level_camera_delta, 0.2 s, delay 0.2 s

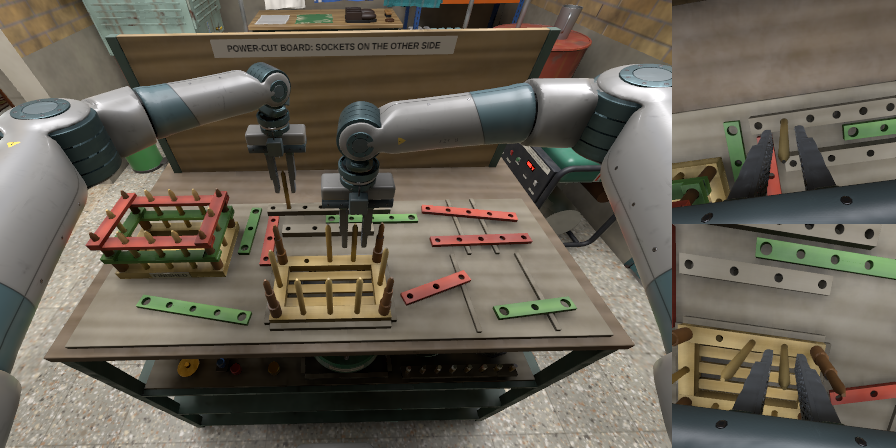R 35 486 406, 0 100 0, 100 0 1, 30. L -138 489 592, 0 100 0, 100 0 2, 30. Base. Camera 594, -1 73 68, 100 1 0

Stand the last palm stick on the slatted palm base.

R501500499 L500500500500500500470 B500500500
